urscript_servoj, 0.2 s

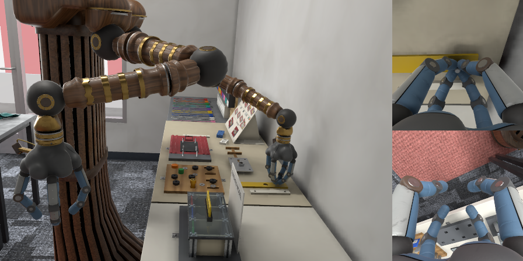R joints 37 87 103 122 100 81 -1, 48 -721 198, 0 0 -100, 94 34 0, 60, tips 0 -40 179, 40 0 179, 0 40 179, -40 0 179. L joints -10 71 -93 37 -99 73 93, 787 -138 32, 0 0 -100, 70 71 0, 5, tips 0 12 179, 13 -1 179, 0 -13 179, -12 0 178. Torso joints 463. Base. Camera 350 -1459 644, 5 96 -29, 100 -3 5
servoj([0.6486, 1.5132, 1.7967, 2.1314, 1.7452, 1.4161, -0.0099]) # right
rq_move(177) # right
set_thumb([0.000, -0.040, 0.179]) # right
set_index([0.040, 0.000, 0.179]) # right
set_middle([0.000, 0.040, 0.179]) # right
set_ring([-0.040, 0.000, 0.179]) # right
servoj([-0.1664, 1.2426, -1.6288, 0.6374, -1.7237, 1.2724, 1.6283]) # left
rq_move(248) # left
set_thumb([0.000, 0.012, 0.179]) # left
set_index([0.013, -0.001, 0.179]) # left
set_middle([0.000, -0.013, 0.179]) # left
set_ring([-0.012, 0.000, 0.178]) # left
set_torso([0.463])
set_base([0.000, 0.000, 0.0000])

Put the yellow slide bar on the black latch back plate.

servoj([0.6478, 1.5133, 1.7968, 2.1323, 1.7455, 1.4159, -0.0100]) # right
set_thumb([0.000, -0.039, 0.179]) # right
servoj([-0.1445, 1.2434, -1.6306, 0.6427, -1.7243, 1.2724, 1.6136]) # left
rq_move(255) # left
set_thumb([0.000, -0.008, 0.166]) # left
set_index([-0.015, 0.000, 0.159]) # left
set_middle([0.000, 0.017, 0.159]) # left
set_ring([0.015, 0.000, 0.159]) # left
set_base([0.000, 0.000, 0.0005])
